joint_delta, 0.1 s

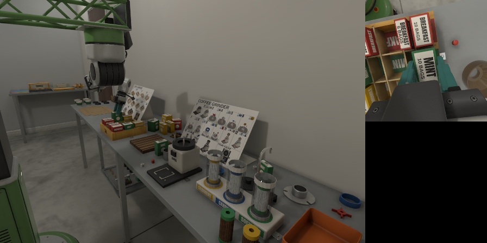R joints -90 77 81 47 -60 -103 -135, 542 571 120, -36 0 -93, 0 100 0, 41. Torso joints 441. Base. Camera 75 -808 483, 59 75 -30, 79 -62 1

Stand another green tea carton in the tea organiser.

R508478500479516525505497 B500500500
